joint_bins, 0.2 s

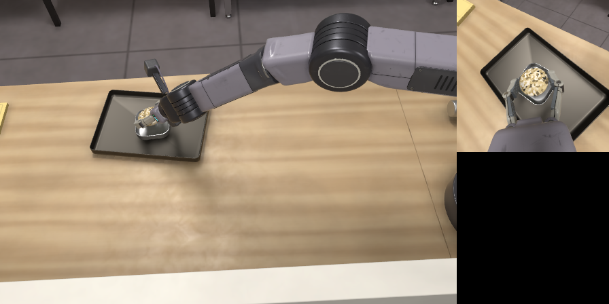R joints -30 83 46 118 -21 80, 651 307 52, 69 4 -73, 7 -100 1, 53. Camera 113 595 792, 39 -37 -84, -73 -68 -4

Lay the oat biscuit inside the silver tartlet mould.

129 137 115 136 127 119 132
